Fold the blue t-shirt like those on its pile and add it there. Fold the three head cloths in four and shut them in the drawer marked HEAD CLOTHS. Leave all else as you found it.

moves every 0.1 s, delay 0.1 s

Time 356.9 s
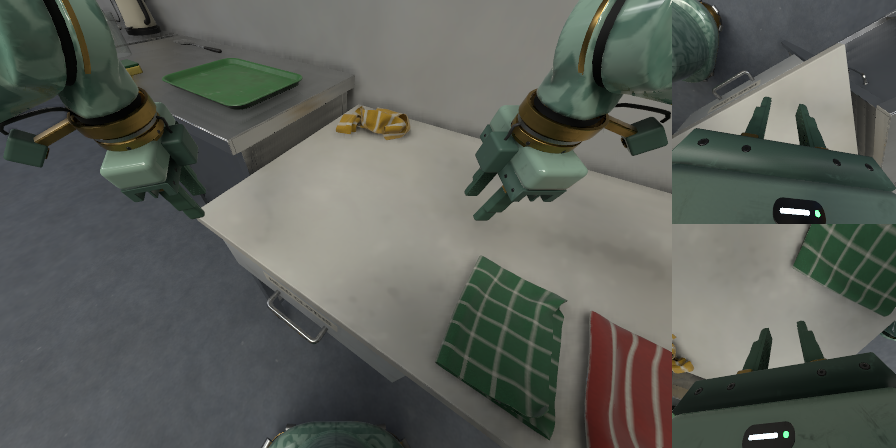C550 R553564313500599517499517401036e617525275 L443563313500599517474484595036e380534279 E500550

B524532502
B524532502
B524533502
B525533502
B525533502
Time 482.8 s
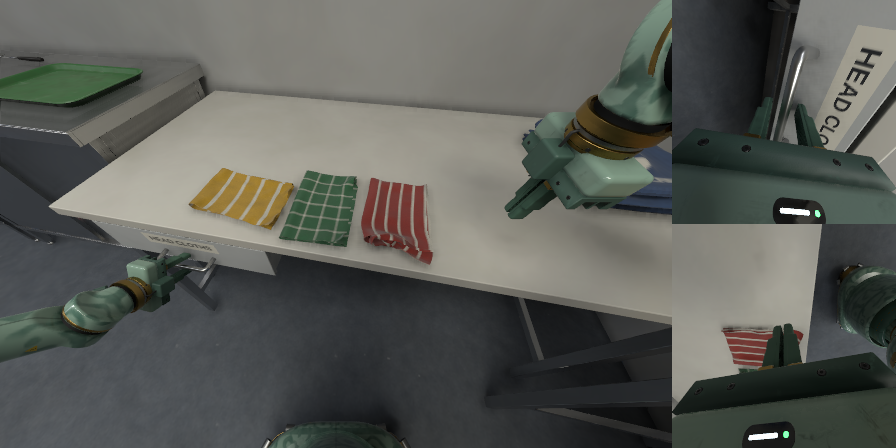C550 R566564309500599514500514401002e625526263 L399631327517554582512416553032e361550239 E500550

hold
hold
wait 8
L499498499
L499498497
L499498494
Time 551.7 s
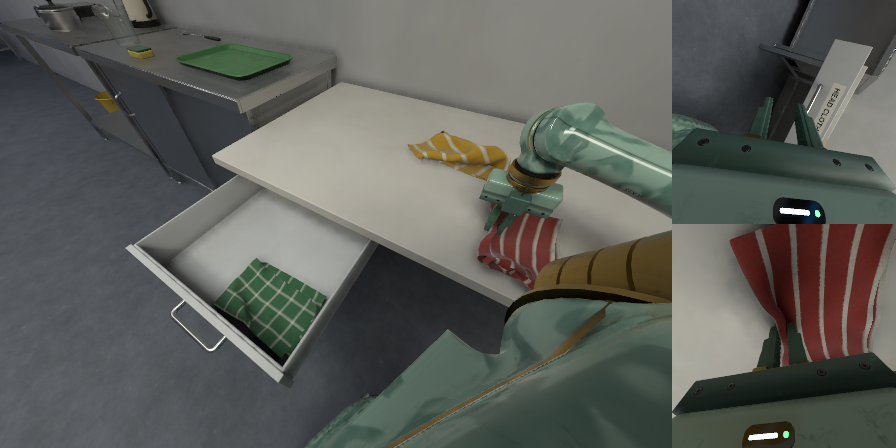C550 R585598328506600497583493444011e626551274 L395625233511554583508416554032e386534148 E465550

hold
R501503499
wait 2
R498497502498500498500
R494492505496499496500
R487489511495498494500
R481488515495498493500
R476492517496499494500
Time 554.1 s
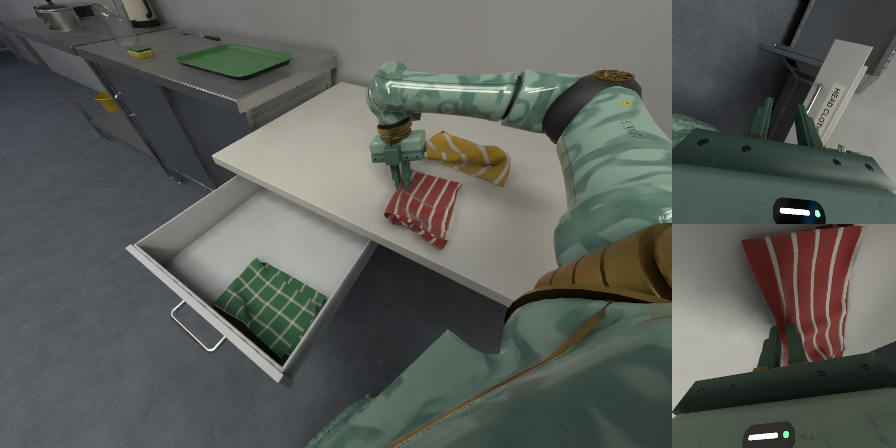C550 R537593359532593484584464459011e580535333 L395625233511554583508416554032e386534148 E465550

R472499512500493499500
R474499509500490498500
R476500506500487498500
R478500505500486498500
R481500504500485498500
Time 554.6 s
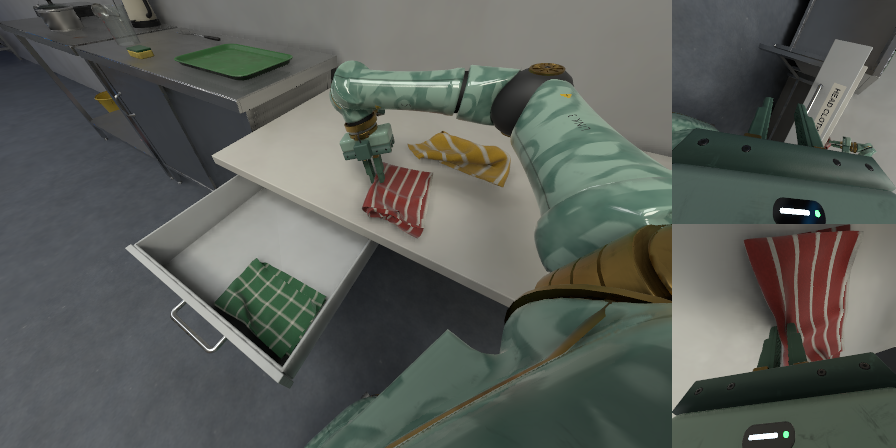C550 R523593365538592489589461475011e564535338 L395625233511554583508416554032e386534148 E465550

R482499504500484498500
R483499503500484498500
R484499503500485498500
R485500502500485498500
R485500501500484498500
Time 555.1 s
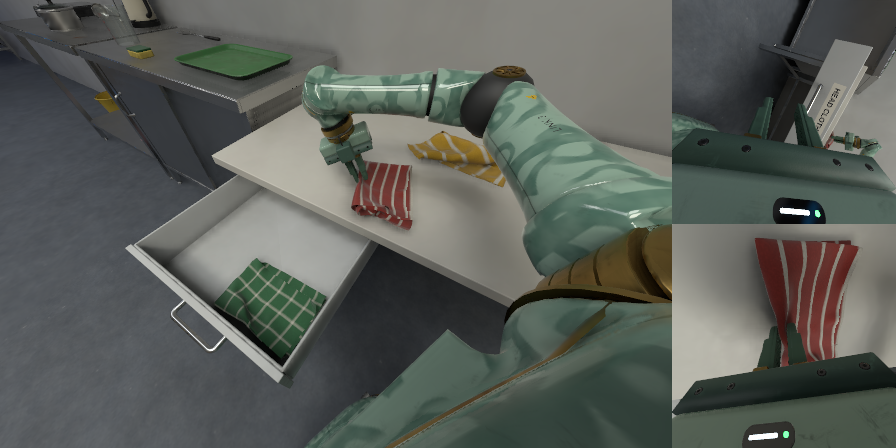C550 R513593367543590500590457501010e555537339 L395625233511554583508416554032e386534148 E465550

R485500499500484499500
R485499497501485499500
R486500496501485499500
R486500494500484499500
R486499493500484499500
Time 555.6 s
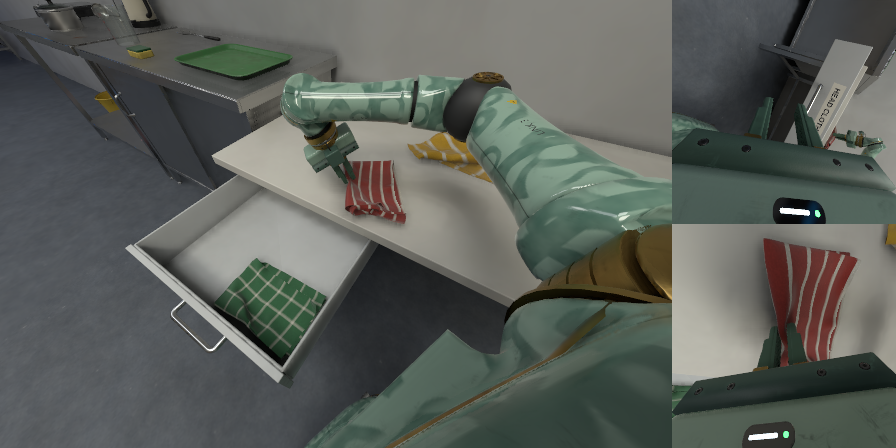C550 R505593366544589513585454526010e550539339 L395625233511554583508416554032e386534148 E465550

R487499492500485499500
R487500492501485499500
R487500491501485499500
R487499491501484499500
R487499491501484499500e495498500
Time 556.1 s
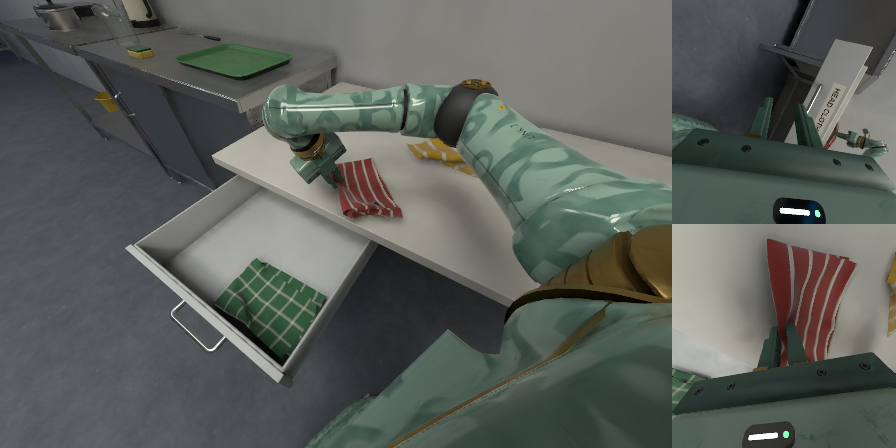C550 R498593362540588526573452549010e547541339 L395625233511554583508416554032e386534148 E465550

R487500489502485499500
R487500488502485498500
R487499487502485498500
R488499487501485499500
R491500489501488499500
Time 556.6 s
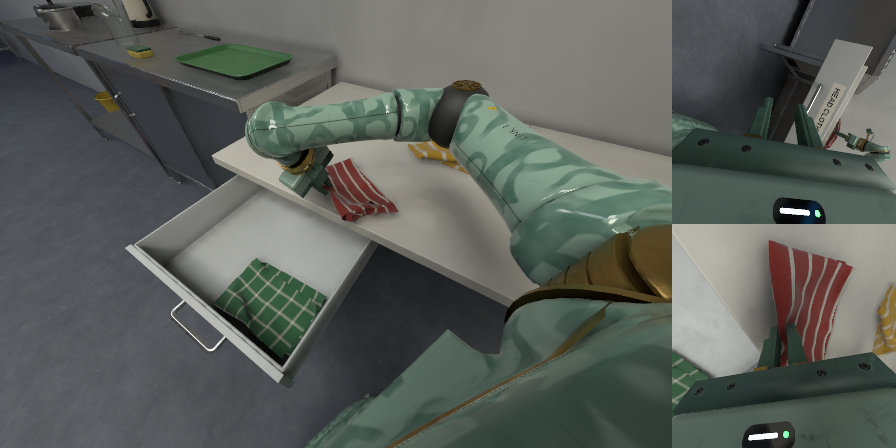C550 R490593356533586540554448566010e544541339 L395625233511554583508416554032e386534148 E465550

R494500492501492499500
R496500495500495499500
R499500498500498500500
hold
hold
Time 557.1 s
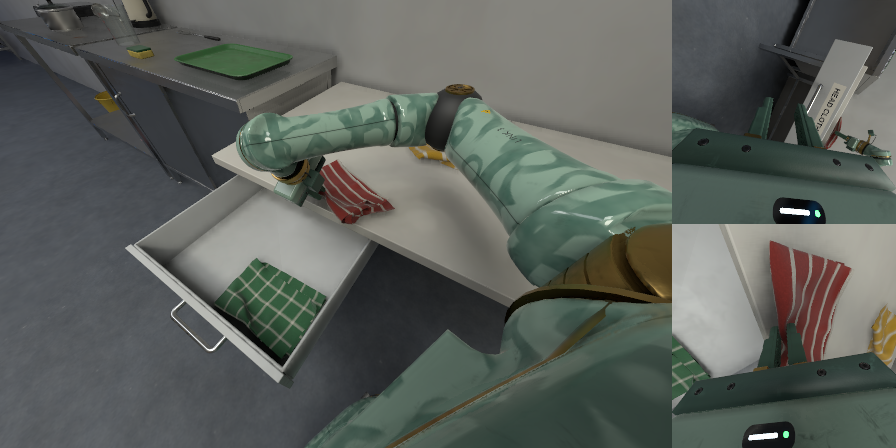C550 R488593353529585544546447571010e543542339 L395625233511554583508416554032e386534148 E465550

hold
hold
Re498488500
Re497477500
Re496472499
Re495471498
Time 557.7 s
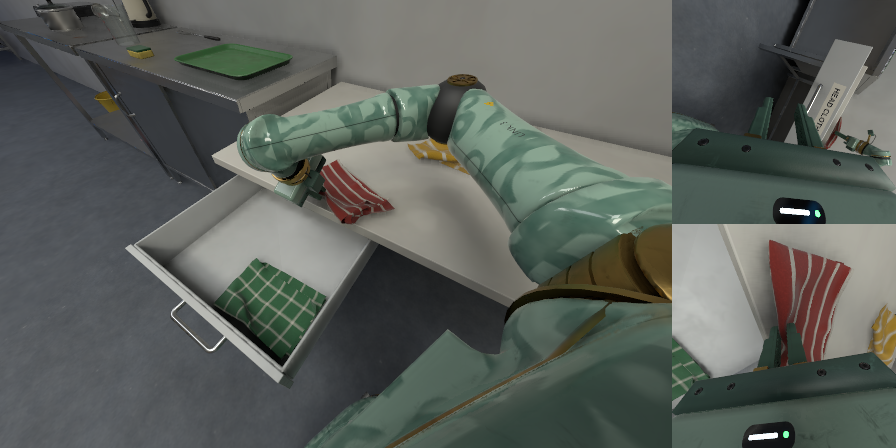C550 R488593353529585544546447571010e542535339 L395625233511554583508416554032e386534148 E465550

Re495471497
Re492471495
hold
hold
hold
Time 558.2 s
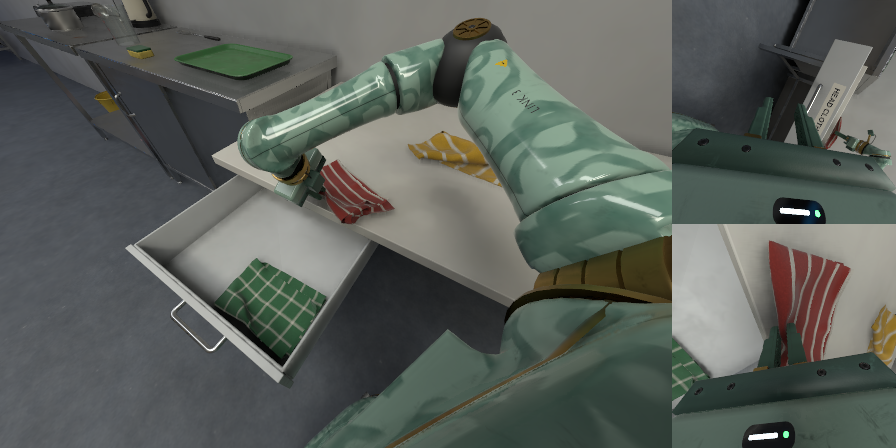C550 R488593353529585544546447571010e540524338 L395625233511554583508416554032e386534148 E465550

hold
hold
hold
hold
R496499496501500500500
R491499492502500499500
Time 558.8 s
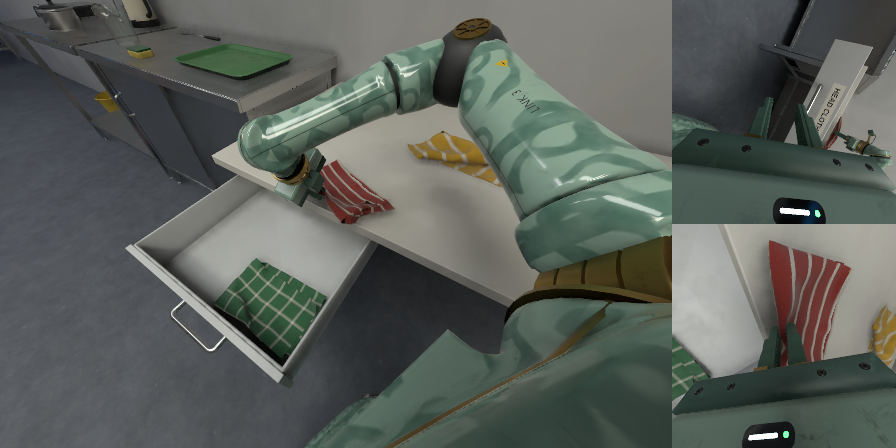C550 R487593352529585544546447571010e539524337 L395625233511554583508416554032e386534148 E465550

R485500488503500498500
R481502485503500498500
R479503484503500498500
R479506484503500499500
R480511487
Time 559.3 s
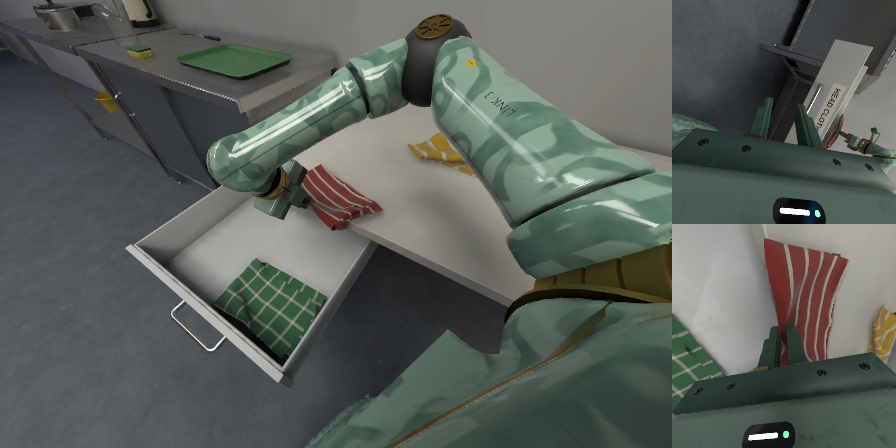C550 R477595345532581549544441568010e525523334 L395625233511554583508416554032e386534148 E465550

R482516490501500500500
R485520491
R487522491
R488523490499500501500
R489523489
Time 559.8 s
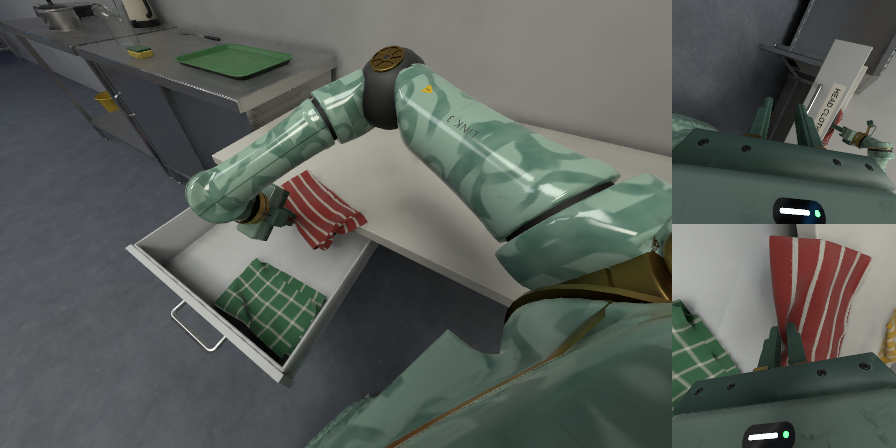C550 R469606340533581549544441568010e514531330 L395625233511554583508416554032e386534148 E465550

R490522486498500502500
R490521485497499503500
R490521484494500504500
R490521484493500505500
R492518485493500505500
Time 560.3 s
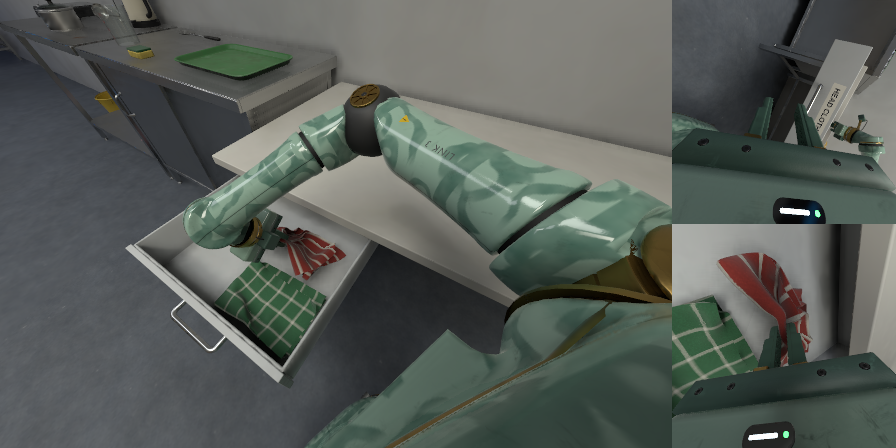C550 R463618332528586542547449572010e510540329 L395625233511554583508416554032e386534148 E465550

R494512489495500504500
R497506495497500502500
hold
hold
hold
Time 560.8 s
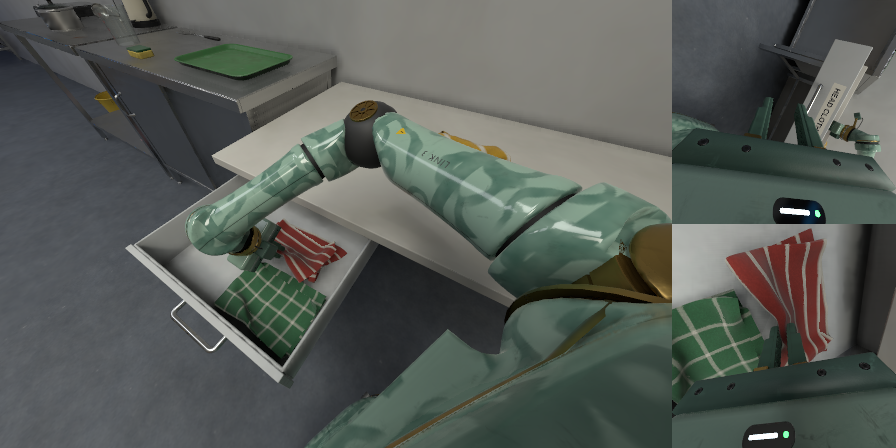C550 R462621329525589538549454575010e511543329 L395625233511554583508416554032e386534148 E465550

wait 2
R500502499499500501500
R500504498498500502500
R500505498498500502500
R499506498498500502500
R499506498498500501500
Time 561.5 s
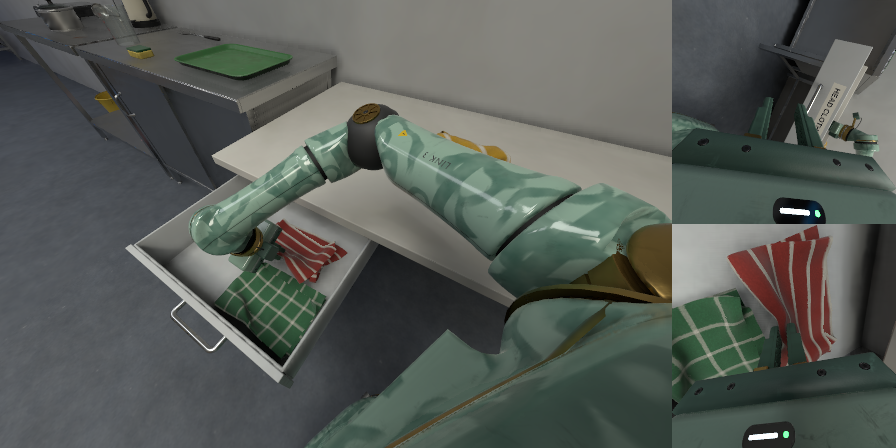C550 R461624329523591536550458576010e512545329 L395625233511554583508416554032e386534148 E465550

R500505498498500501500
R500505499498500502500
R499506498497500502500
R499505499
R500502499499500501500
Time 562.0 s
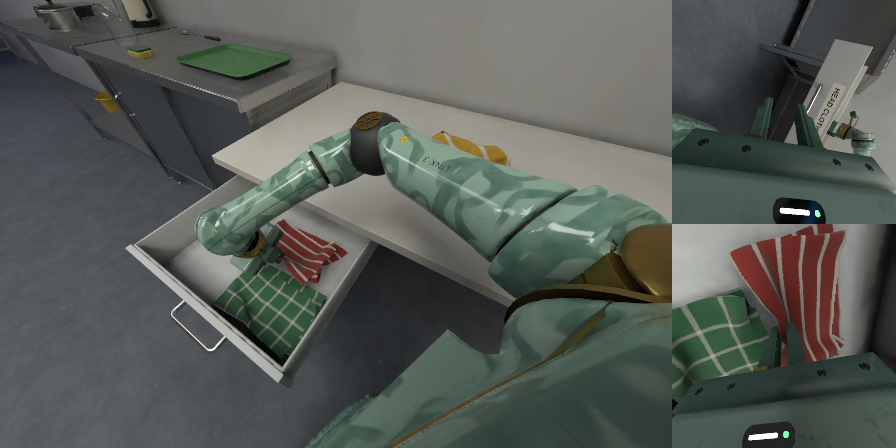C550 R461627328521593532550462578010e513548329 L395625233511554583508416554032e386534148 E465550

hold
hold
hold
R500499500500500500516
hold
hold
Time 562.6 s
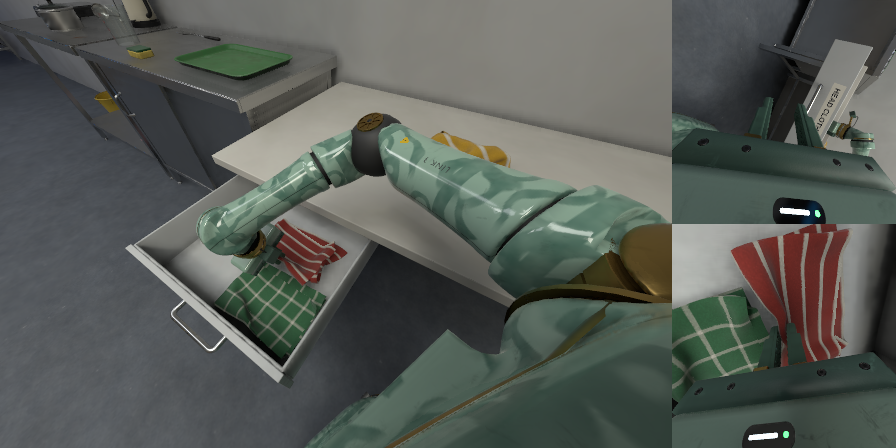C550 R461627328520593531551463578025e514548330 L395625233511554583508416554032e386534148 E465550

hold
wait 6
R499495498
R498489496499500501500
R497483494498499501500
R498479495498499501500
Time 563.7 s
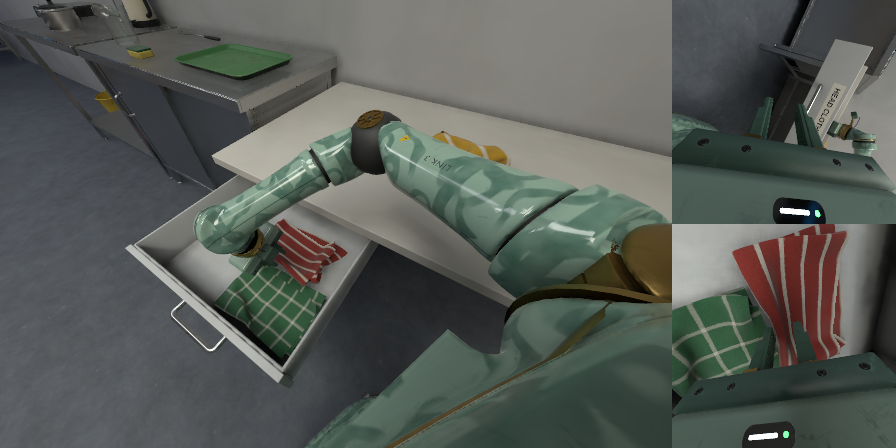C550 R460624327519593530551464578026e514545330 L395625233511554583508416554032e386534148 E465550

R499476496
R500475497
R500474497
R500475498
R500480499
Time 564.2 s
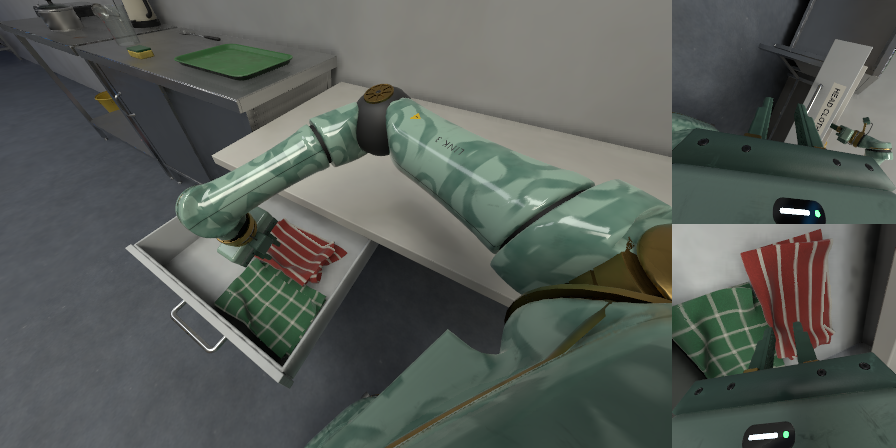C550 R459611325518594529551465579026e515536331 L395625233511554583508416554032e386534148 E465550

R500486500
R500492500
hold
hold
hold
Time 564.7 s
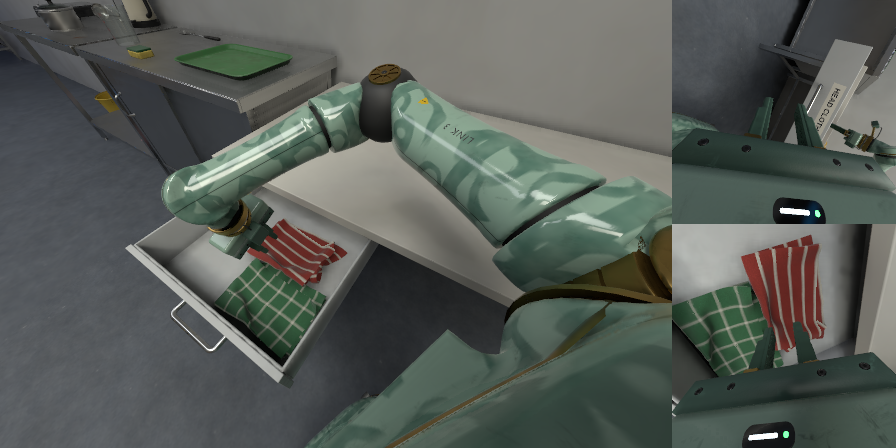C550 R459606325519594529551465579026e515534331 L395625233511554583508416554032e386534148 E465550

R506495497499503501500
R512489494497506502500
R519483490496509503500
R523480488495510504500
R521481489495509503500
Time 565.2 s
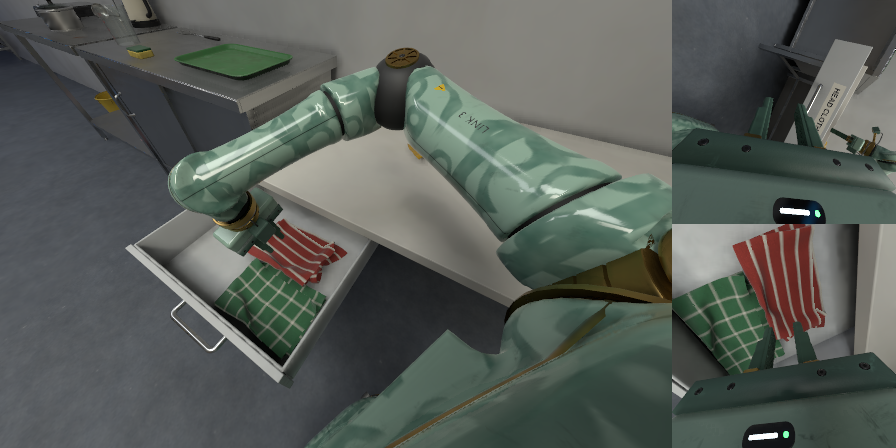C550 R466600321517596522561472574026e522528334 L395625233511554583508416554032e386534148 E465550

R516486492496507502500
R508493496498504501500
hold
hold
R506492498498502500510
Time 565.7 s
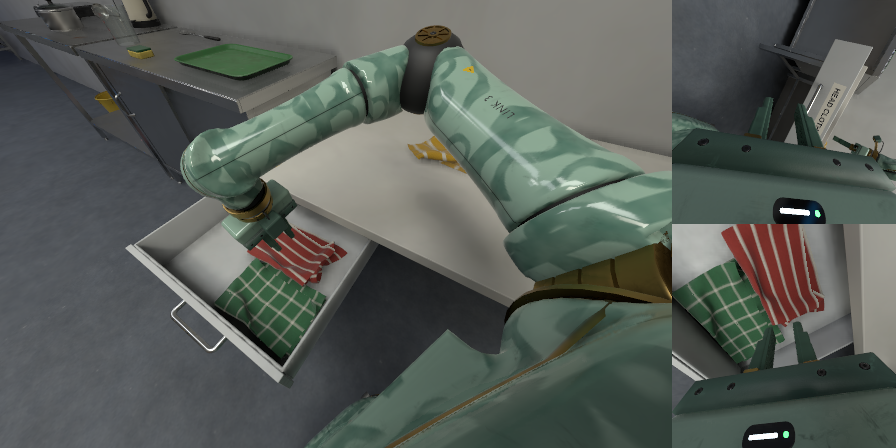C550 R470596319516597518566476571026e527525335 L395625233511554583508416554032e386534148 E465550

R512483497497503502500
R518474496496505504500
R521468495495506505500
R523465495494507506500
R524464497493507506500
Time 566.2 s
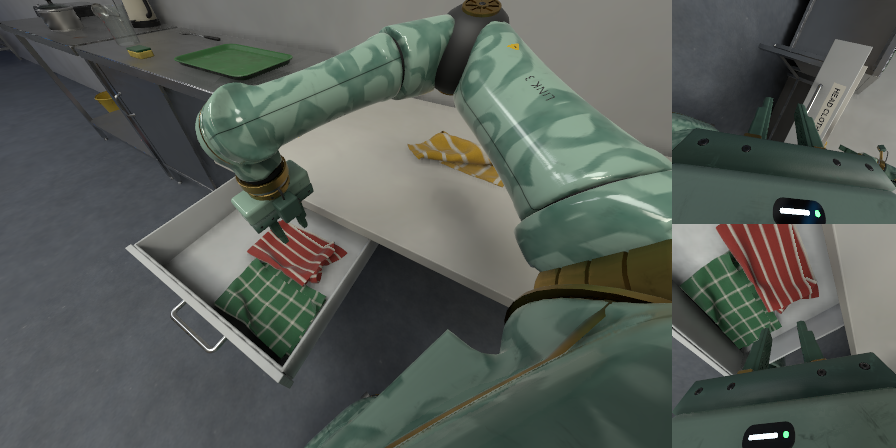C550 R480582317509599509574487566036e542518336 L395625233511554583508416554032e386534148 E465550

R524463499494506505500
R524463502496505503500
R524464506497505503500
R523466509497504503500e533487491
R519473510498503502500e527490492
